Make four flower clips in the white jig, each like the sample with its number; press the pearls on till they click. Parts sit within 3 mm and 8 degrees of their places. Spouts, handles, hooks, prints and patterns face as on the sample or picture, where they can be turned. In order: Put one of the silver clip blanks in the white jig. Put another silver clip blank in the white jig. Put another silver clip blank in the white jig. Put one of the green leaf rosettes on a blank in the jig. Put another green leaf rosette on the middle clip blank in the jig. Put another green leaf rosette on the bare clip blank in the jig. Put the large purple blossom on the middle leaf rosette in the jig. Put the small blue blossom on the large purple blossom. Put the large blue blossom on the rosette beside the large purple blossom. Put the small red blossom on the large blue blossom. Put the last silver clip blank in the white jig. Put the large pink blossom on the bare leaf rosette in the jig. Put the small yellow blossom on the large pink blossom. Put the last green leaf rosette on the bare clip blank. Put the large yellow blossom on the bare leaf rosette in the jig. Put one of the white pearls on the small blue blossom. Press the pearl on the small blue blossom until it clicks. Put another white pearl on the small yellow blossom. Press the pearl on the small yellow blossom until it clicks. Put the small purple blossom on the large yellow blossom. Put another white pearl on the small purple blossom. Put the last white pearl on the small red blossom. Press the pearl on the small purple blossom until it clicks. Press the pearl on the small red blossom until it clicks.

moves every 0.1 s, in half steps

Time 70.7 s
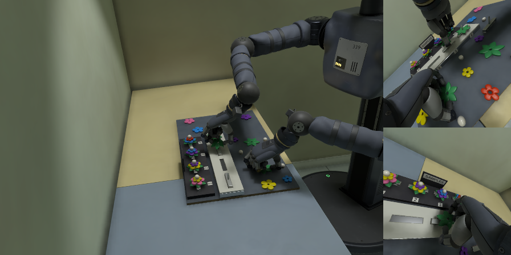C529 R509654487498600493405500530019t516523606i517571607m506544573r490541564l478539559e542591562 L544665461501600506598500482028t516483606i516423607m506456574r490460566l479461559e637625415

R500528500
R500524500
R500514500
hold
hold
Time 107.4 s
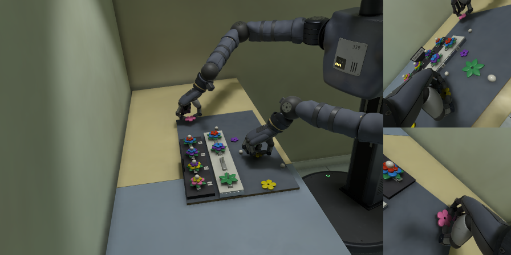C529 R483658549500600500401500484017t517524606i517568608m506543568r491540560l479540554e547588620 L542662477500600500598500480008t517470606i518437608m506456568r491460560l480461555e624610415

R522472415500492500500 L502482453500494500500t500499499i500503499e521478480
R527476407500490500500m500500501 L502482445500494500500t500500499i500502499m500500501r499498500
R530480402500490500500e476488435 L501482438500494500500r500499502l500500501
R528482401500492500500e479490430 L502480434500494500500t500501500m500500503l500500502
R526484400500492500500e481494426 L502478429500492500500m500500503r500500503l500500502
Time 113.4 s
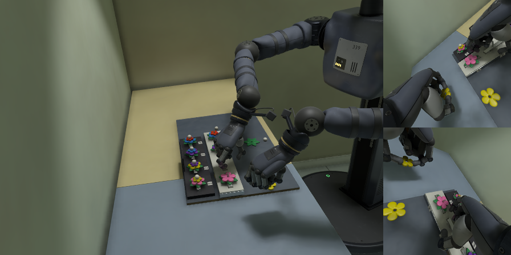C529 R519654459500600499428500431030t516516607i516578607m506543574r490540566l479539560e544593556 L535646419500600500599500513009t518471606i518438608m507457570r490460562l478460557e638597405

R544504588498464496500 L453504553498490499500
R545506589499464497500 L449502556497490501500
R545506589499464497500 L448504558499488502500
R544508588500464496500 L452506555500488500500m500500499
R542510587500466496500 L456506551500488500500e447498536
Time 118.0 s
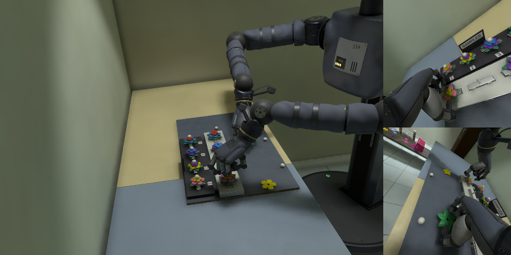C529 R538661498506600498474500403021t517522607i517572607m506543570r490541562l478540556e541595602 L515652443500600500597500525026t516482607i517425608m507457574r490460566l478461560e613601421

R464472451500534500500m500500502r500500502l501499502 L537488492500528500500
R456472444500536500500 L545496490500530500500e547492463
R453472442500538500500t500500499m500500502 L550502490500530500500
R452472440499538502500r500500501l500500501 L553506489501530498500
R452476440499538502500 L554510490501530498500
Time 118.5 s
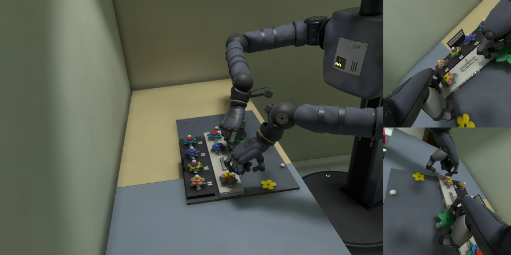C529 R525653483506600496442500418021t517522606i517572608m506543572r490541564l479539558e539593587 L528652440500600499600500496026t516482607i517425608m507457574r490460566l478461560e626600411

R452478440500536500500 L553512489500530500500
R454480441500536500500 L551516488502530501500
R456486444501536503500r500500501 L548518489503530499500
R459492448501536503500 L544520491501528498500
R466498459499534502500 L534522494500524500500
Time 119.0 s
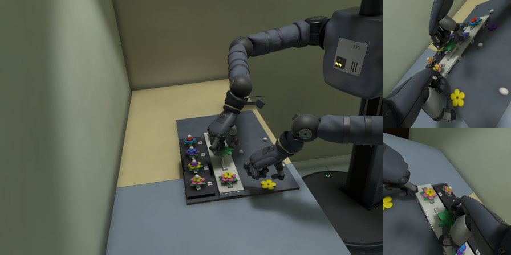C529 R513650467504600495418500443021t517522606i517572608m506543572r490541565l479539558e541592566 L541657438499600500595501469026t516482607i517425608m507457574r490460566l478461560e639602406

R480506475499526502500 L518520497500518500500
R490510489500516500500 L507514500500512500500
R495506497
hold
hold
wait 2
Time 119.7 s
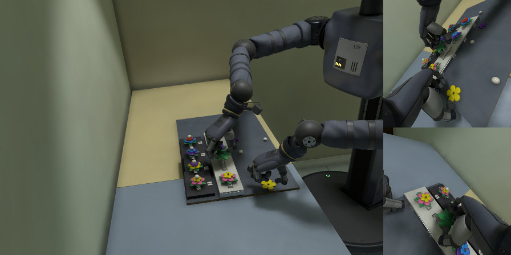C529 R511651465503600494413500451021t517522606i517572608m506543572r490541565l479539558e543593559 L543659437499600500593501462026t516482607i517425608m507457574r490460566l478461560e641603405

R502506501500504500500 L502512501499500497500
R502512501500506500500 L502522501
R500514500 L502524501
R500514500 L500520500
R500522500 L500516500
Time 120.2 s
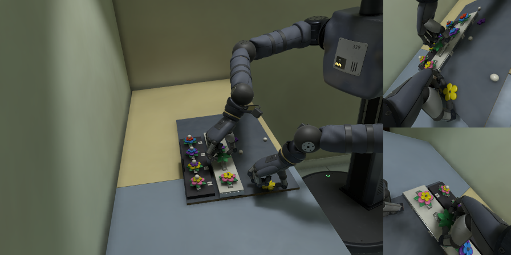C529 R511653465503600494411500454021t517522606i517572608m506543572r490541565l479539558e543594559 L543663437500600500593500462026t516482607i517425608m507457574r490460566l478461560e640605406

R500528500 L500510500
R500524500 L500506500
R503514499 Li499500500
hold
R500500500
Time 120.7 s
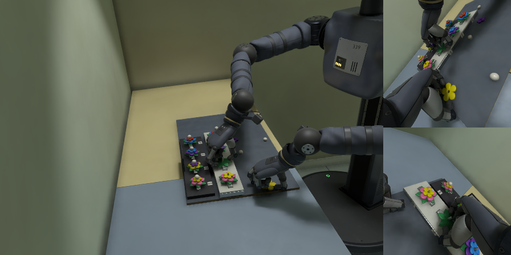C529 R511659465503600494411500454021t517522606i517572607m506543572r490541565l479539558e544597558 L543665438500600500593500462026t516482607i516425607m507457574r490460566l478461560e640606406

L501502498
hold
Lt501496500i500504501
Lt501495500
Rt500499500i500501500 Li501505500
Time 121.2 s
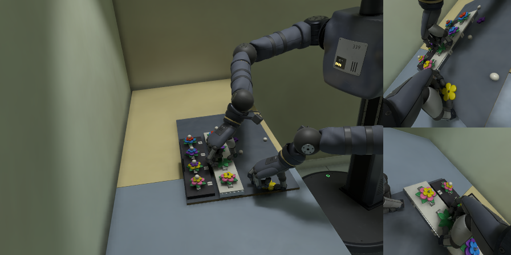C529 R511659465503600494411500454021t517522606i517572608m506543572r490541565l479539558e544597558 L543665438500600500593500462022t516479607i516427608m507457574r490460566l478461560e640606406

Rt500497500i500502500 Li501505500
Rt499496500i499504500
Rt499496501i499505500 Lt500502500i499500500
Rm500500501l500500501 Lt500501499i500501499m500500499r500500499l501500499
Rr500500501 Lt500499499i500503499m500500497r500500497l501500497
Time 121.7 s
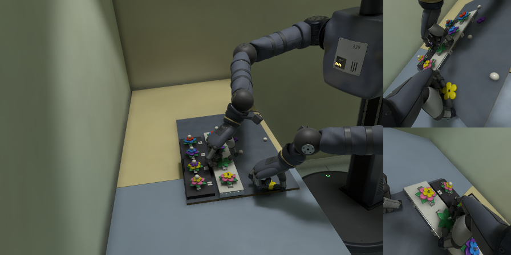C529 R511659465503600494411500454028t516517607i516577608m506543573r490541565l479539558e544597558 L543665437500600500593500462019t517478607i517430607m507457574r490460566l479461560e640606406

Rt500499500m500500501 Lt500497499i501505499
R500490500m500500501 L500496500m500500497r500500497l501500497
R502480501 L499490502500498500500m500500497r500500497l501500497e499488497
R509468508500494500500 L490484508500492500500t500499500i500502500m500500497
R519464518500486500500 L479480516500486500500m500500497r500499498l500499499
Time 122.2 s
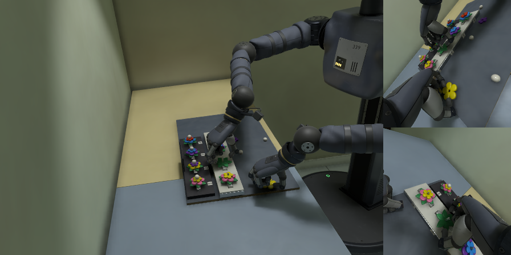C529 R512655465503600494412500452029t516516607i516578608m506543574r490541566l479539559e543595560 L542663438500600500594500465017t517477606i517432607m507457569r490460561l479461555e639604406

R536470537502478501500 L469480526500482500500m500499498
R557484554502472501500 L461478531499480502500
R569494564502470501500 L454476538499478502500
R578500569502470501500 L447472543500476500500
R580508570502470501500 L442470545500476500500
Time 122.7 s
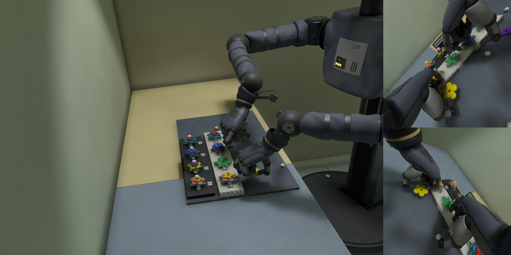C529 R528650480502600496427499432029t516516607i516578608m506543574r490541566l479539559e539591579 L531657447500600500599500484018t517477607i517432608m507456567r490459560l479460555e628603411

R579514571503470502500 L440472548500474500500
R579518571504470500500 L442474547500474500500
R576520568503470499500 L447476543499474502500e440486544
R567522560502472501500 L454484536499478502500
R553522547502474501500 L462490529500482500500
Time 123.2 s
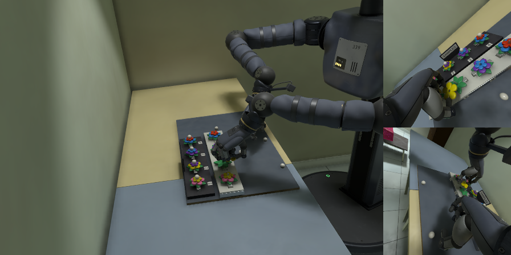C529 R548655498501600499448499414029t516516607i516578608m506543574r490541566l479539559e540593598 L515651459500600500600500508018t517477607i517432608m507456567r490459560l479460555e611601422

R537522531502480501500 L475498520500484500500
R522520518502486501500 L487502511499488502500
R509510508502492501500 L495504504499494502500
hold
hold
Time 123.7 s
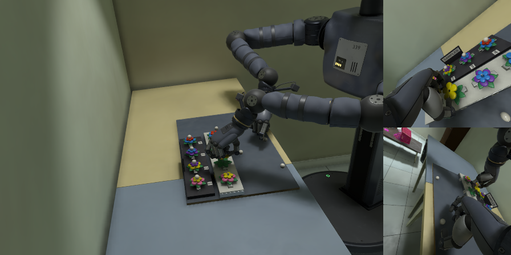C529 R553659503500600500459500409029t516516607i516578608m506543574r490541566l479539559e541594602 L512651462500600500599500517018t517477607i517432608m507456567r490459560l479460555e607601427

R500500500 L500500500500500500500
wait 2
R500502500t501504500i501496500 L500506500500498500500
R500504500t502512499i502488500 L500512500500496500500
R500508500 L500514500500496500500
R500512500t500500499i500499500 L500512500
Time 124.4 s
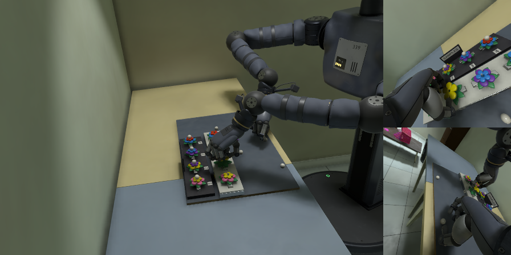C529 R553660503500600500459500409015t517525606i518568608m506543574r490541566l479539559e541594602 L511653462500600500598500519018t517477607i517432608m507456567r490459560l479460555e607602427

R500512500t500500499i500500499m500500497r500500498l500500498 L500516500
R500512500t500499500i500498500m500500501r499500500l500500501 L500518500
R500514500t500499501i500497500m500500501l500500501 L500516500
R500512500t499500500i501495499m500500499r500500499l501500500 L500510500
R500508500t500503500i499500500m500501500r500500501l501500500
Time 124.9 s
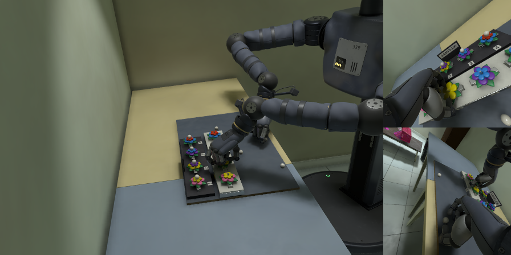C529 R553663503500600500459500409016t517524606i517567607m506543574r490540566l478539560e541597602 L511657462500600500598500519018t517477607i517432608m507456567r490459560l479460555e607604428

R500504500t500503499i500498499m500500499r501500500
Rt501502500i500500501m500500502r500500501l500500501
Ri500499500m500500501
Rt500503500i500497500m500500498r500500498l500500498
Rt500501500i500499500m500500501r500499500l501500500
Rt500503500i500497500m500500501r500500501l500500501 Lm500500501
Rt500504501i500496501l500500501 Li500501500m500500501
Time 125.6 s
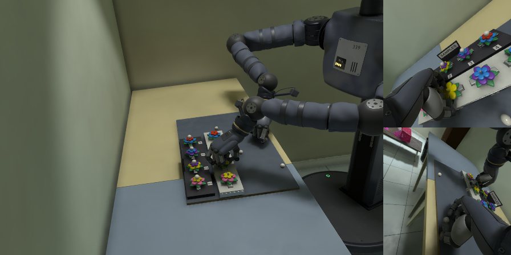C529 R553664503500600500459500409009t517529606i518563607m506543574r490540566l479539560e541597602 L511657462500600500598500519018t517477607i517432608m507456568r490459560l479460555e607604428

Lt500501500i500499500m500500499
Rt500504500i501495500 Lt500503500i500498500m500500499
Rt500503500i501495500 Lt500504501i500496500
Ri501495500 Lt499504500i499495500m500500501
Rt500499499i500499499r500500499 Lt499501500m500501504r500500502l500500502
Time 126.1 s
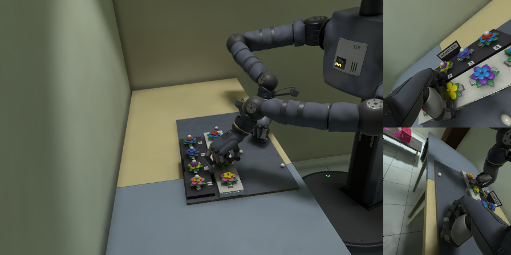C529 R553664503500600500459500409003t517533607i519558609m506543574r490540566l479539560e541597602 L511657462500600500598500519024t516481607i517427608m507456567r490459560l479460555e607604428

Rt500501498i500498498m500500497r500500497l500500498 Lt500500499m500501505r500501504
Rl501500497 Lm500500505r500501505
R500496500t501504499i501497499m500500497r500500497 L502492501m500500504r500500502l500500502
R497488498500502500500m500500497r500500497l501501497 L503484499r500500502
R485484494500508500500m500500497r500500497 L510474499500506500500l500500502
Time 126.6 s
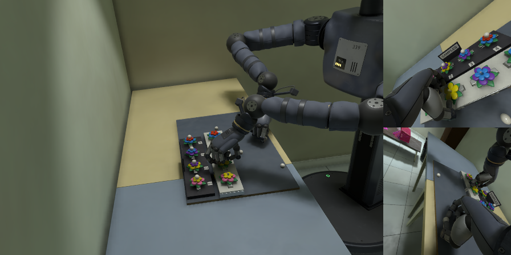C529 R552662503500600500457500410003t518533606i519558608m506544570r490540562l479540556e541596602 L512655462500600500598500518024t517481606i516426608m507457574r490460565l478460558e607604427

R469484489500514500500i500496498m500500497r500500497 L521468500501512498500
R455482483500518500500m500500497r500501498l500501498 L540474498501518498500e529482466
R443480478500518500500 L562486497500524500500l500501501e546488453
R434478475500520500500e494480475 L578498497500528500500e561498447
R426476473502522501500 L587506498500530500500e567502449
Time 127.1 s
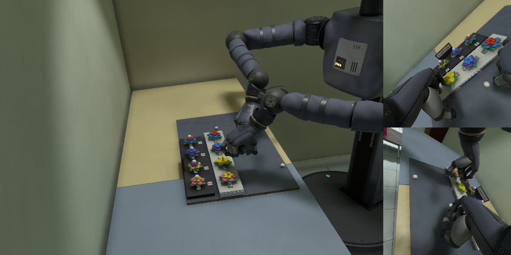C529 R537657497500600500442500419002t518533607i518558608m506544567r490541560l479541554e540593597 L527650461500600499600500497024t517481606i516426608m507457574r490460566l478461560e617601417

R419474471502524501500 L593512499501530498500
R418476470500524500500 L593516499501530498500
R418476470499522502500 L592518498501528498500
R423478473499522502500 L587522498501528498500
R435484476499522502500 L573522498501526498500
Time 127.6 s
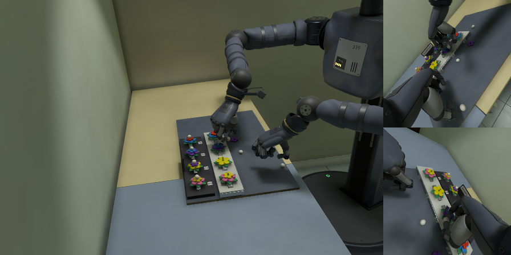C529 R516651490500600500426500433002t518533607i518558608m506544567r490541560l479541554e539590587 L552655461500600500596500471024t517481606i516426608m507457574r490460566l478461560e638602406

R448488481500518500500 L557522498501522498500
R463494488500514500500 L537518501501518498500
R477498491499512502500 L521514500500512500500
R490502497499508502500 L509506501500506500500
L504502500
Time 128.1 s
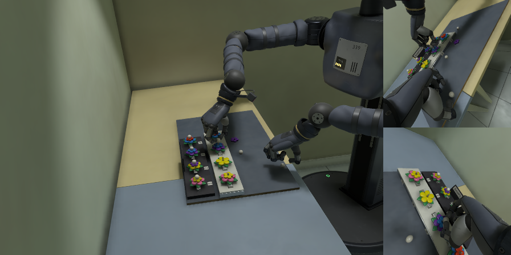C529 R508650487500600500419500442002t518533607i518558608m506544567r490541560l479541554e539589581 L559659461500600500591500459024t517481606i516426608m507457574r490460566l478461560e646602403

hold
L500500500
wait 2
R499506502
R497512501
R498514499
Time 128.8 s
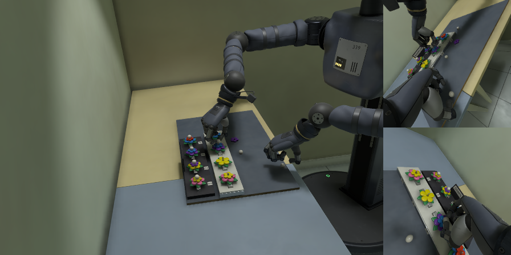C529 R508651487500600500419500442002t518533607i518558608m506544567r490541560l479541554e539590581 L559659461500600500591500459024t517481606i516426608m507457574r490460566l478461560e646602403

R500512500
R502508501
hold
hold
R500502500
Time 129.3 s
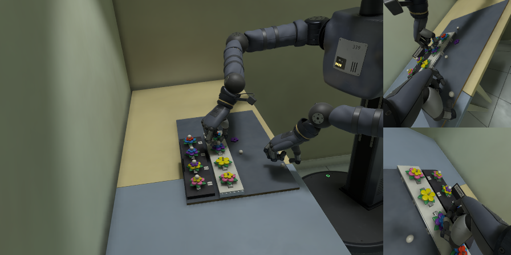C529 R508653487500600500419500442002t518533606i518558608m506544567r490541560l479541554e539591581 L559659461500600500591500459024t517481606i516426608m507457574r490460566l478461560e646602403

Rt499502499i500497499
Rt500501500i500499500
Rt500499500i500501500
Rt501497501i500502500
Rt500496501i499504500
